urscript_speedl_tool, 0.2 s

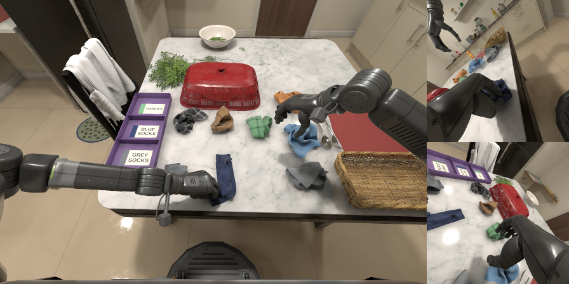R 231 437 386, 0 100 0, -57 0 82, 57, tips 15 11 124, 21 82 125, 4 83 125, -13 83 122, -27 85 109. L -17 622 235, 25 97 6, -94 25 -23, 0, tips 17 -45 120, 21 -60 124, 4 -60 124, -13 -58 122, -28 -60 109. Base. Head 0 52. Camera 644, 0 80 60, 100 0 0

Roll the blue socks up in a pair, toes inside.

speedl(in_tool([0.000, 0.000, 0.000, 0.00, 0.00, 0.00]), a=5) # right
rq_move(106) # right
set_thumb([0.000, 0.000, 0.000]) # right
set_index([0.000, 0.000, 0.000]) # right
set_middle([0.000, 0.000, 0.000]) # right
set_ring([0.000, 0.000, 0.000]) # right
set_little([0.000, 0.000, 0.000]) # right
speedl(in_tool([-0.001, -0.012, 0.000, -0.09, 0.00, -0.03]), a=5) # left
rq_move(255) # left
set_thumb([0.000, 0.000, 0.000]) # left
set_index([0.000, 0.006, 0.000]) # left
set_middle([-0.002, 0.005, 0.001]) # left
set_ring([0.000, 0.008, 0.000]) # left
set_little([0.000, 0.005, 0.000]) # left
set_base([0.000, 0.000, 0.00])
set_head([0.00, 0.00])
